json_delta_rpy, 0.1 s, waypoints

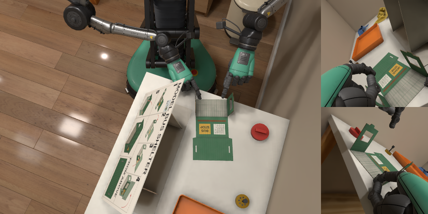R 389 81 -15, 33 18 -92, 80 47 38, 0, tips 33 78 95, 29 110 122, 5 41 64, -10 38 59, -22 38 54. L 412 224 100, 24 -6 -97, -93 26 -25, 0, tips 33 -79 94, 29 -109 121, 5 -40 64, -10 -38 59, -22 -37 55. Base. Camera 820 31 1049, -31 -5 -95, -3 100 -5

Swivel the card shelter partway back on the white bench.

{"right": {"position": {"x": 0.8, "y": 0.7, "z": -1.8}, "rotation": {"roll": -0.2, "pitch": 0.2, "yaw": 0.0}, "thumb": {"thumb_x": -0.2, "thumb_y": 0.5, "thumb_z": 0.0}, "index": {"index_x": 1.0, "index_y": -1.0, "index_z": 0.0}, "middle": {"middle_x": 0.0, "middle_y": 0.1, "middle_z": 0.0}, "ring": {"ring_x": -0.4, "ring_y": -0.3, "ring_z": 0.0}, "little": {"little_x": 0.2, "little_y": -0.4, "little_z": 0.7}}, "left": {"position": {"x": 32.8, "y": -0.4, "z": 26.1}, "rotation": {"roll": 0.8, "pitch": 4.3, "yaw": -0.2}, "thumb": {"thumb_x": 0.0, "thumb_y": 0.1, "thumb_z": 0.1}, "index": {"index_x": 0.1, "index_y": -0.3, "index_z": -0.2}, "middle": {"middle_x": 0.0, "middle_y": 0.9, "middle_z": 0.8}, "ring": {"ring_x": 0.0, "ring_y": 0.0, "ring_z": -0.1}, "little": {"little_x": 0.5, "little_y": 0.6, "little_z": -0.3}}, "base": {"forward": -0.2, "left": -0.3, "turn_left": 0.0}}
